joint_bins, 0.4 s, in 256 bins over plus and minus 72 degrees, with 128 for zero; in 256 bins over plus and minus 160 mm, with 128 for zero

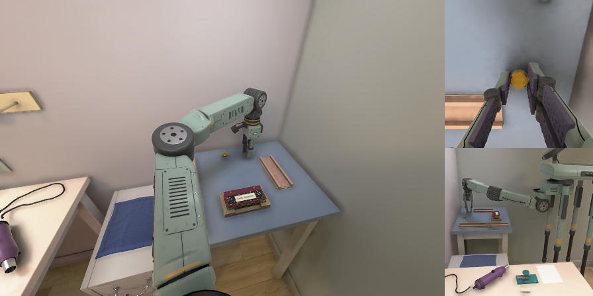R joints -9 104 94 68 75 92 -149, 792 -269 35, 0 0 -100, 100 0 0, 23. Torso joints 555. Base. Camera 241 -20 499, 78 -18 -60, -23 -97 0

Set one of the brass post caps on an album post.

115 136 120 158 121 128 112 30 128 128 128 128
